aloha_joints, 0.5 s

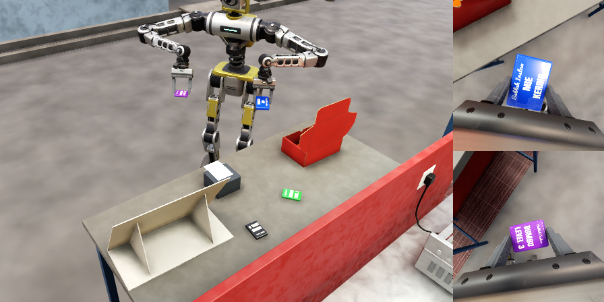R joints 72 56 -88 130 53 -75 63, 404 -164 151, 39 11 -91, 26 -97 0, 71. L joints 59 70 -66 130 70 -90 75, 357 272 162, 14 4 -99, 31 -95 0, 69. Torso joints 463. Base. Camera 2081 663 1117, -77 -26 -59, -34 94 3
[1.029, 1.216, -1.157, 2.261, 1.230, -1.572, 1.314, 0.63, 1.262, 0.972, -1.528, 2.263, 0.931, -1.312, 1.091, 0.64, 0.463, 0.000, 0.000, 0.000]

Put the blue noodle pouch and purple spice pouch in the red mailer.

[1.029, 1.214, -1.157, 2.256, 1.231, -1.572, 1.311, 0.60, 1.262, 0.969, -1.528, 2.259, 0.933, -1.311, 1.089, 0.61, 0.463, -0.084, -0.001, 0.028]
